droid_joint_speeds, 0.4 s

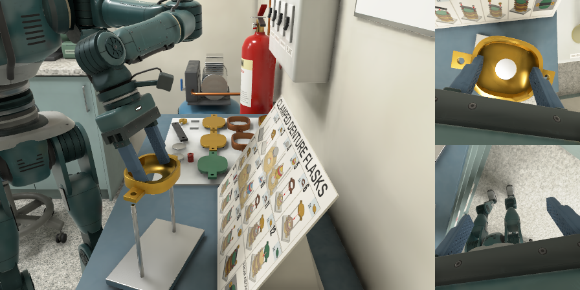R joints 119 47 -94 114 -65 97 -112, 378 -176 1225, 0 0 -100, 0 -100 0, 110. L joints 88 24 -93 89 -114 88 97, 552 109 1047, 32 18 -93, 51 -86 1, 70. Torso joints 502. Base. Camera 1038 -150 1347, -69 58 -43, 65 76 0

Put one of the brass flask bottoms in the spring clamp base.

[0.00, 0.00, 0.00, 0.00, 0.00, 0.00, 0.00, 0.00, -0.01, -0.02, 0.00, -0.03, -0.04, -0.05, -0.01, 0.25, 0.000, 0.000, 0.000, 0.000]
